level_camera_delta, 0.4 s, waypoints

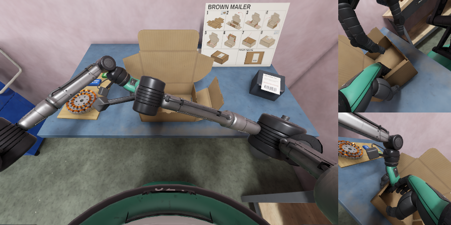R -84 381 294, -3 99 12, -23 -13 97, 46, tips 15 15 124, 21 76 125, 4 77 125, -12 79 122, -27 81 109. L -118 488 369, 0 100 -1, -100 0 8, 3, tips 15 -39 123, 21 -58 125, 5 -57 124, -12 -56 120, -27 -57 109. Base. Head 0 52. Camera 1335, 0 83 55, 100 0 0

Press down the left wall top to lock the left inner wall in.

R482502496500500500493t500506500i500497500m500498500r500496500l500497500 L499501500500500499498t501474488i499520491m500509496r500504498l500500500 B500500500
